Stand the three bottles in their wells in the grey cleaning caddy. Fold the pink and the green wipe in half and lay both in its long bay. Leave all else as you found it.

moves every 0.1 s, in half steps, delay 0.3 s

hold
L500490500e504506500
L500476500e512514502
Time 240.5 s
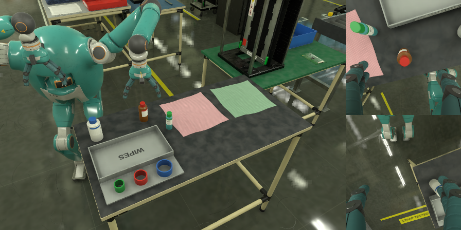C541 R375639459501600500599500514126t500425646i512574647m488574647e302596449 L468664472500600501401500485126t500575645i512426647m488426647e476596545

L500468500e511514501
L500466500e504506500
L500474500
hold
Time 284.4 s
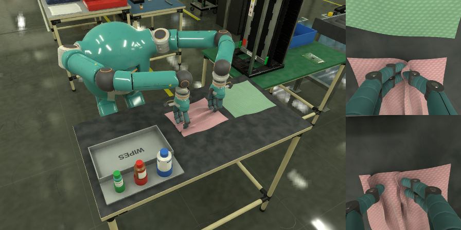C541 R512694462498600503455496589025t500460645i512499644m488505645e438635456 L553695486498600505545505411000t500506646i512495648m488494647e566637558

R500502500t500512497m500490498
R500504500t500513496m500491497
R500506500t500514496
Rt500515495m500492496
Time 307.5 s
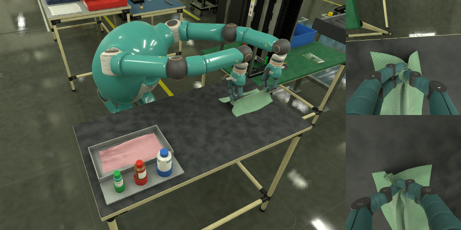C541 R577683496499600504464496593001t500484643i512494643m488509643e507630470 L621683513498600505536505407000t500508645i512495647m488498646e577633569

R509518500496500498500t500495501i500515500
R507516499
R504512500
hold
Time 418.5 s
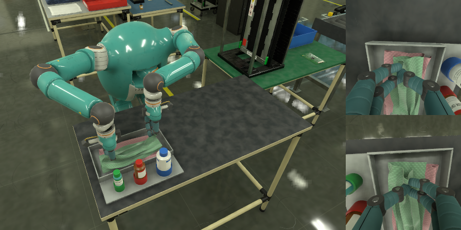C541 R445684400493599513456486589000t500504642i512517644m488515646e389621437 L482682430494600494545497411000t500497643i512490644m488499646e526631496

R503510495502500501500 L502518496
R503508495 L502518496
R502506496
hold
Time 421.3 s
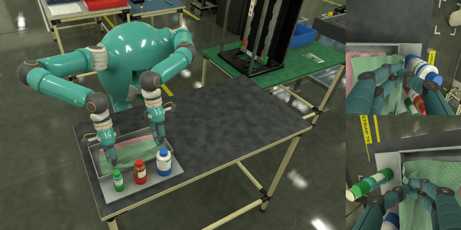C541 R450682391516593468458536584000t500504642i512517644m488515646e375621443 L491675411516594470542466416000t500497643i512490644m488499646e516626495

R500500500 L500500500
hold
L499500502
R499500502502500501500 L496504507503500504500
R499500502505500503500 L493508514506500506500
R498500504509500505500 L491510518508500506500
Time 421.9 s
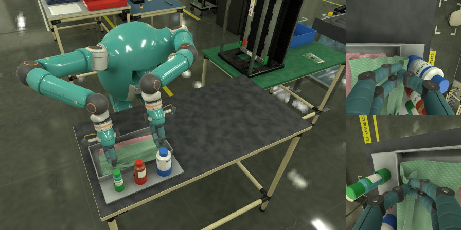C541 R449683391516594468458535584000t500504642i512517644m488515646e374621444 L491676411515594470542466416000t500497643i512490644m488499646e517627495

R497500505511500506500e516490495 L490512519508500506500
R496500507514500507500 L489514521507500508500
R498500508517500511500 L489516521509502509500
R495504509519500512500 L491516518511502510500
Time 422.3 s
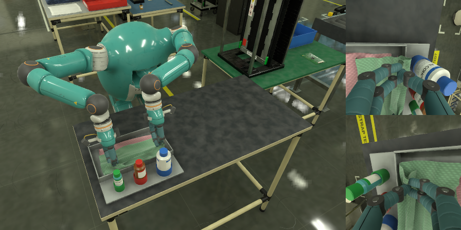C541 R449684392514595473458530585000t500504642i512517644m488515646e376621443 L489678414512596474543471414000t500497643i512490644m488499646e519627495

R495504509521500511500 L492516516511500510500
R494504508521500511500 L492516516509500509500
R495506509519500510500 L492516516510500507500
R495508509518500509500 L494516515510500507500
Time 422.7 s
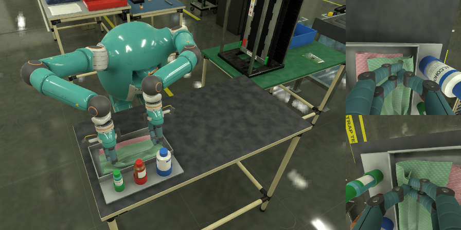C541 R448684394507599485456516588000t500504642i512517644m488515646e381620441 L487681419505598480544480412000t500497643i512490644m488499646e521629495

R496508507514500507500 L493514514508502506500
R497506505512500507500 L493512512505502507500
R497506505511500506500 L493514514505500507500
R498506504509500505500 L493514512508500506500
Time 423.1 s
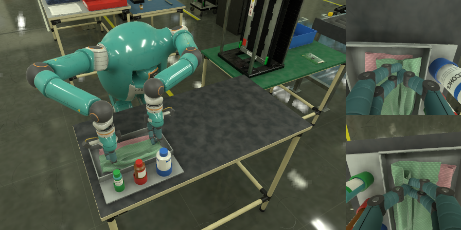C541 R447685396500600500455500590000t500504642i512517644m488515646e386621438 L485685422500599487545489411000t500497643i512490644m488499646e523632495

R499506502505500503500 L494512511506500506500
L496506507503500504500
hold
L500500500
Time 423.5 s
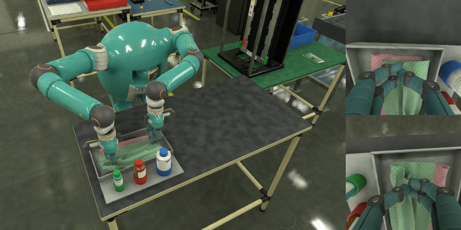C541 R446687398496600507455492589000t500504642i512517644m488515646e389622437 L484688425495600492545495411000t500497643i512490644m488499646e524634495

hold
R500498500502500501500
R501494498505500503500 L500502500
R501488498509500505500 L500502500503500499500
R501482498512500507500 L500504500
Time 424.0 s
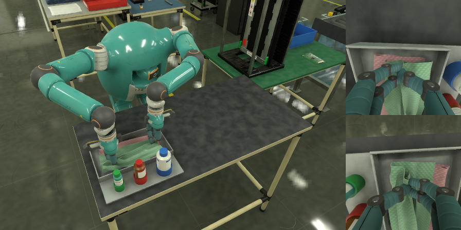C541 R446687398496600507456492589000t500504642i512517644m488515646e389622437 L484688426494600492545496411000t500497643i512490644m488499646e525634495

R499480497514500507500 L500502500503500499500
R500488500511500506500 L500504500
R499500502507500504500 L498504499503500499500
R498508504505500503500
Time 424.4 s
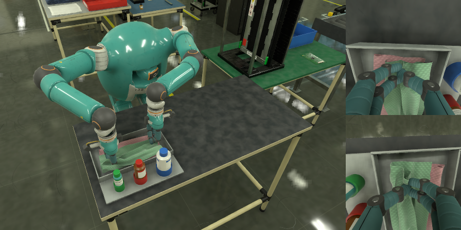C541 R446684397493599515456483588000t500504642i512517644m488515646e394622436 L484689426494600494545497411000t500497643i512490644m488499646e523634495

R498512504 L500502500
R499514502496500498500 L500502500503500499500
R500514500493500496500 L500504500
R501514498489500494500
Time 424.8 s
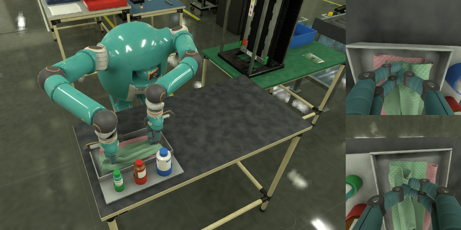C541 R446684398490597520456478587000t500504642i512517644m488515646e396623435 L483689426495600495545498411000t500497643i512490644m488499646e522635495

R502514496489500494500 L501504498503500499500
R502512496491500495500
R502512496491500495500 L500502500
hold
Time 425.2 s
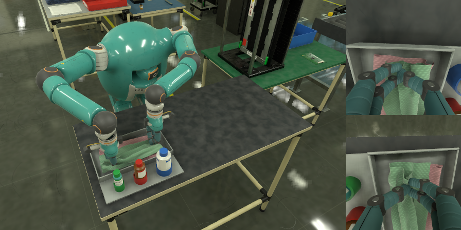C541 R446687398493599514456484588000t500504642i512517644m488515646e392623436 L483690426495600497545499411000t500497643i512490644m488499646e520635494

R500502500
hold
hold
R500502500498500499500e495492504 L500500500501500498500
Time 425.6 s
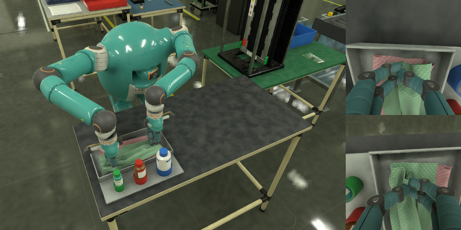C541 R446689397495599510456489589000t500504642i512517644m488515646e391623436 L483690426495600498545500411000t500497643i512490644m488499646e519635494

R500506500495500497500 L501502498503500499500
R500506500493500496500 L499502497504500497500
R500508500495500497500 L499502497504500497500
R501508498495500497500 L501502498
R500506500495500497500 L500502500501500498500
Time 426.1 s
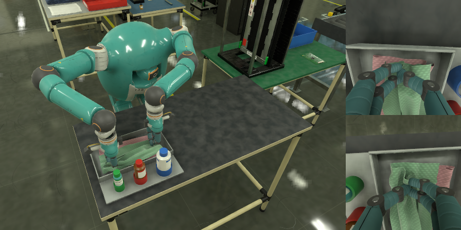C541 R446690397497600507455493589000t500504642i512517644m488515646e389622437 L484691426496600500545501411000t500497643i512490644m488499646e517635494

R500504500
hold
L501502498
hold
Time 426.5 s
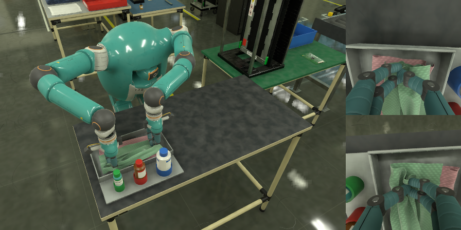C541 R446691397498600503455496589000t500504642i512517644m488515646e387623438 L483691426498600501545502411000t500497643i512490644m488499646e515636494

hold
L500500500
Rt500493501i500511503m500506500
Rm500511503
Rt500492502i500511503
Rt500491502i500511501m500511502
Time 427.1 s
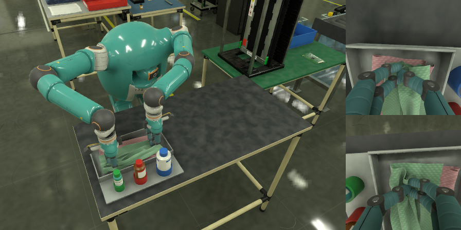C541 R446691397498600503455496589000t500504642i512518644m488515646e387623438 L484691425498600500545501411000t500497643i512490644m488499646e515636494

Rt500490502i500511501m500511502
Rt500491502i500511501m500510502
Ri500511500m500511501
Ri500511500m500510501
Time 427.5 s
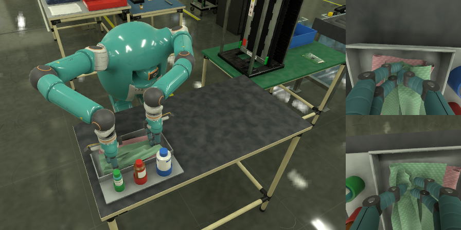C541 R447691397499600503455496589015t500495644i512531647m488523648e387623438 L484691425498600500545501411000t500497643i512490644m488499646e515636494

Ri500510500m500510501
Ri500510499m500510500
Rm500510500
Ri500505499m500510500
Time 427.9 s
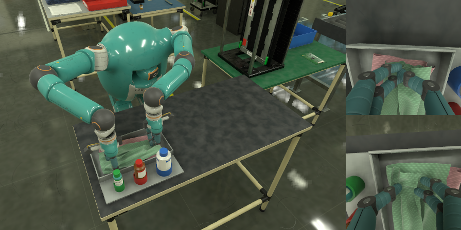C541 R447691397499600503455496589031t500488645i512543648m488530648e387623438 L484691425498600501545501411000t500497643i512490644m488499646e515636494

Rm500510500
Rm500510500
Rm500509499
Rm500508499
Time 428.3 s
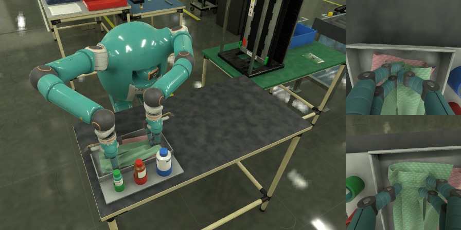C541 R447691397498600503455496589040t500488645i512552647m488539648e387623438 L484691425498600501545501411000t500497643i512490644m488499646e515636494

Rm500507499
hold
hold
hold
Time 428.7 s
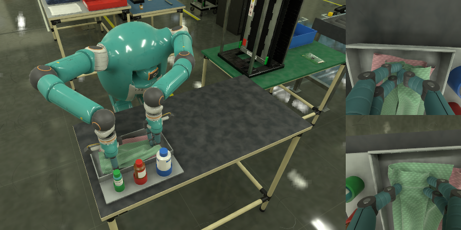C541 R446691397498600503455496589045t500489645i512552647m488548647e387623438 L484691425498600500545501411000t500497643i512490644m488499646e515636494

R498500499505500503500
R499498497512500507500
R501498498514500507500
R502498501512500507500
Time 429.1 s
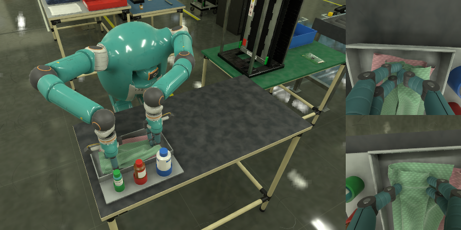C541 R446691397498600504455495589046t500488645i512552647m488552647e388623437 L484691425498600500545501411000t500497643i512490644m488499646e515636494

R498498508507500504500 L499500502
R493500512504500502500 L498500504
R490500515502500501500 L499498506499500502500
R491500518 L497498505
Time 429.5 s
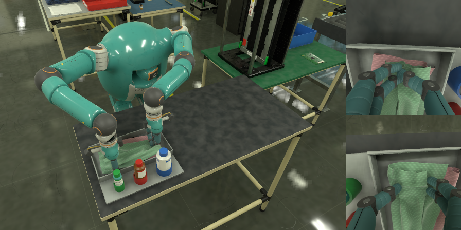C541 R446690397493599513456485588047t500488645i512552647m488552647e392624436 L484691425498600501545501411000t500497643i512490644m488499646e515636494

L498500504501500503500
hold
R500500500
hold
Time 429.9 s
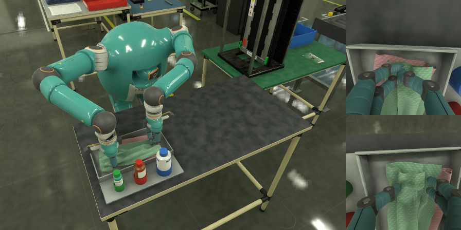C541 R444690401493599514456485588047t500488646i512552647m488552647e390623437 L483691427497600500545502411000t500497643i512490644m488499646e517635494

hold
R498500504 L499500502
R496500507502500501500 L498500504
R494500508 L497500505
R493500510504500502500 L496500507
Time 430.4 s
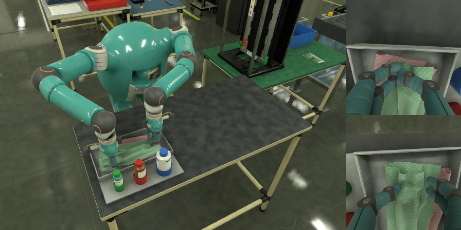C541 R444690401493599514456484588047t500488646i512552647m488552647e389623437 L483691427496600501545502411000t500497643i512490644m488499646e517636494

R493500510 L496500507
R494500511504500502500 L497500505
R493500510 L497500505
R493500510504500502500 L497500505
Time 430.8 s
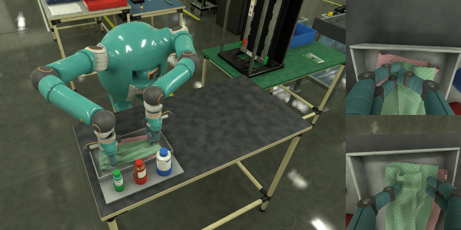C541 R443690403492598516456482588047t500488646i512552647m488552647e388623437 L482691428496600501545502411000t500497643i512490644m488499646e519635494

R494500508 L497500505
R495500509502500501500 L497500505
R496500507502500501500 L498500504
hold
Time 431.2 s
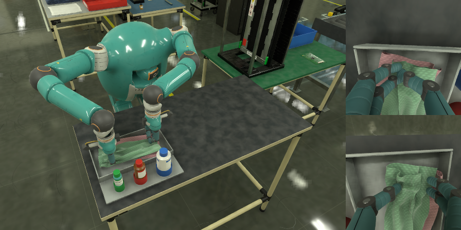C541 R442690405491598518456480588047t500488646i512552647m488552647e387623438 L482691429496600501545502411000t500497643i512490644m488499646e520635494

hold
R503500495
R507500490
R509502487
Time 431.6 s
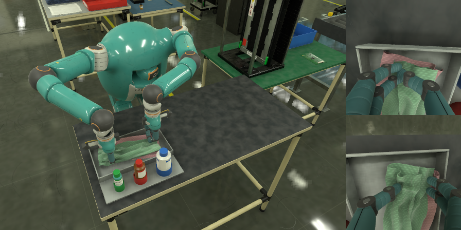C541 R441690406491598519456479587047t500488646i512552647m488552647e387623438 L482691430496600501545502411000t500497643i512490644m488499646e521635494

R509502487
R509500487
R509500487
R509500487
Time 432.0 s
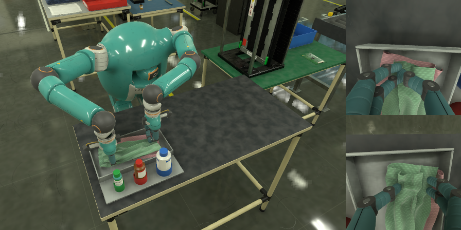C541 R443690403491598519456479587047t500488646i512552647m488552647e389624437 L482691430496600501545502411000t500497643i512490644m488499646e521635494

R510500485
R510500485
R509500487
R508500489
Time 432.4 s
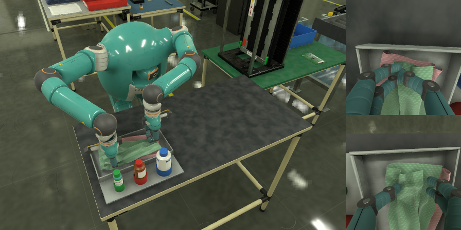C541 R445690400491598519456479587047t500488646i512552647m488552647e393625436 L482691430496600501545502411000t500497643i512490644m488499646e521635494

R507500490
R506500494
hold
hold
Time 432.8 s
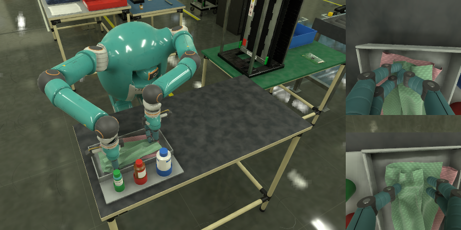C541 R447690398491598519456479587047t500488646i512552647m488552647e396625435 L482691430496600501545502411000t500497643i512490644m488499646e521635494

hold
R497492505496500498500t500484500i500492500m500493500
R497484510491500495500i500489500m500489500
R498482517488500493500i500488500m500489500e466478514
R499486522488500493500i500488500m500489500
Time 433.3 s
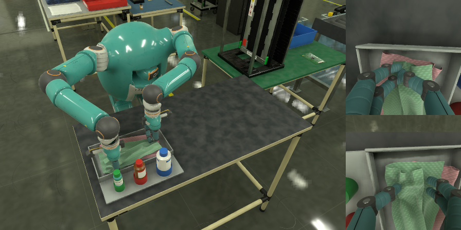C541 R447690398491598518456479588048t500487646i512552647m488552647e395625435 L482691430496600501545502411000t500497643i512490644m488499646e521635494

R499490522489500494500i500488500m500488500
R499494522489500494500i500488500m500488500
R498500521489500494500t500503500i500499500m500499500
R498504521489500494500t500507498i500497499m500498499
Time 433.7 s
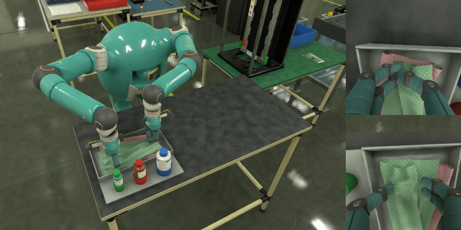C541 R446687401495599510455489589049t500472646i512538647m488539647e388621438 L482691430496600501545502411000t500497643i512490644m488499646e521635494

R498508517494500494500t500501500m500498500
R499508511496500495500t500504499i500494499m500493499
R499510506496500498500t500496501i500497500m500497500
R500510504i500497501m500497500
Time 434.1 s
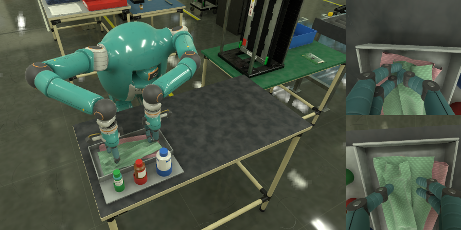C541 R446687406499600502455498589039t500476645i512532646m488533647e382621440 L482691430496600501545502411000t500497643i512490644m488499646e521635494

R501510503498500499500
R500510500
hold
hold
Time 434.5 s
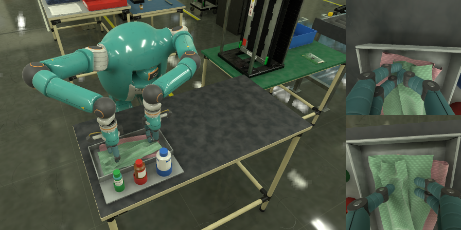C541 R446689407500600499455501589038t500473645i512528647m488528647e380621441 L482691430496600501545502411000t500497643i512490644m488499646e521635494

hold
R500502500t500505500i500494500m500495500
R501502503502500501500
R500502504504500502500t500505500i500494500m500495500
R498500504504500502500t500505500i500494500m500495500
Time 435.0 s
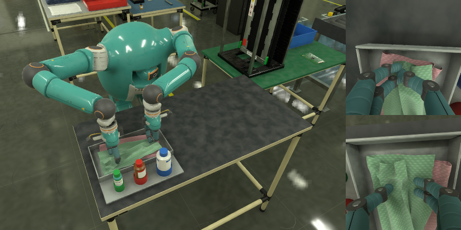C541 R446690407501600499455501589037t500472646i512527647m488527647e380622441 L482691430496600501545502411000t500497643i512490644m488499646e521635494

R498500504t500505500i500494500m500495500
R498500504t500505500i500494500m500495500
R497500505t500505500i500494500m500495500
Rt500505500i500494500m500495500
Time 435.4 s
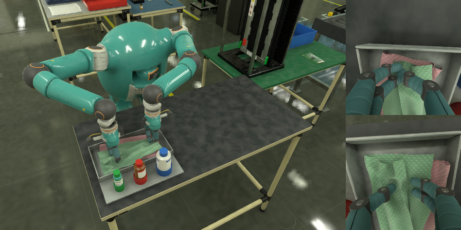C541 R446690408500600501455499589024t500479646i512519647m488521647e381622440 L482691430496600501545502411000t500497643i512490644m488499646e521635494

R498500504t500505500i500494500m500495500
R498500504t500505500i500494500m500495500
R497500505t500505500i500494500m500495500
R497500505t500505500i500494500m500495500
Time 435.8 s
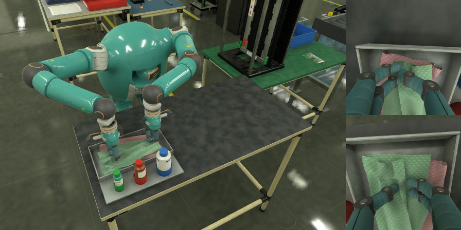C541 R446691409500600501455499589012t500485646i512512647m488515647e380622441 L482691430496600501545502411000t500497643i512490644m488499646e521635494

R498500504t500505500i500494499m500495500
R498500504t500505500i500493499m500495500
Rt500505500m500494500
Rt500506499m500494499
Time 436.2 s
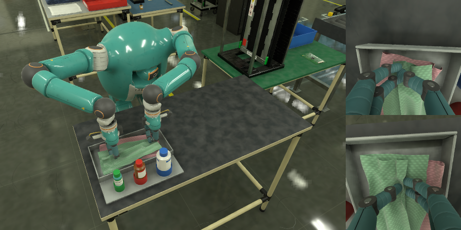C541 R445691410500600501455499589000t500491646i512506647m488510647e379622441 L482691430496600501545502411000t500497643i512490644m488499646e521635494

Rt500502499m500494500
Rt500508497i500493497m500495498
Rt500516491i500486493m500489494
Rt500525486i500480489m500483490
